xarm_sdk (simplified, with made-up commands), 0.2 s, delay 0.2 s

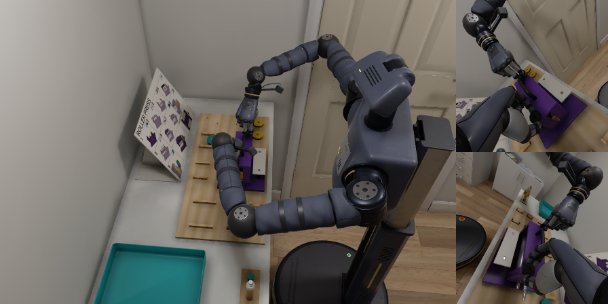R 455 -260 965, 0 0 -100, 14 99 0, 19, tips 14 29 124, 24 63 126, 6 62 125, -10 43 56, -22 41 51. L 483 -86 965, 1 0 -100, 11 99 0, 10, tips 16 -29 124, 15 -65 125, 6 -45 63, -10 -43 56, -22 -41 51. Base. Camera 294 947 2147, 14 -67 -73, -98 -20 0
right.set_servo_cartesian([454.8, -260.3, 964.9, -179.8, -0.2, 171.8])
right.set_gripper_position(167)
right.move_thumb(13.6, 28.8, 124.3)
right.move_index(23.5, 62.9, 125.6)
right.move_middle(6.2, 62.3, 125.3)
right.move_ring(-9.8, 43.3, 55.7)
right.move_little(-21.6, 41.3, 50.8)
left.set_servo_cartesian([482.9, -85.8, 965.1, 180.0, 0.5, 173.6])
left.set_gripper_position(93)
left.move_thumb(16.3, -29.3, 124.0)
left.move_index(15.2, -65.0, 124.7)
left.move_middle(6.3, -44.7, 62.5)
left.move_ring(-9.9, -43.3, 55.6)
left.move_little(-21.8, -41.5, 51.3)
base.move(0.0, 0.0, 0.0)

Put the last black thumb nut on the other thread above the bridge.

right.set_servo_cartesian([453.6, -261.4, 964.1, -179.7, 0.0, 135.3])
right.set_gripper_position(37)
right.move_thumb(17.9, 47.2, 119.2)
right.move_index(21.6, 51.1, 121.7)
right.move_middle(5.9, 55.3, 122.3)
right.move_ring(-9.9, 42.8, 55.7)
right.move_little(-21.2, 41.3, 50.8)
left.set_servo_cartesian([481.9, -87.6, 965.2, 180.0, 0.3, 141.8])
left.set_gripper_position(0)
left.move_thumb(16.2, -45.4, 119.0)
left.move_index(17.4, -50.5, 120.3)
left.move_ring(-10.0, -43.6, 55.3)
left.move_little(-21.4, -41.5, 51.3)
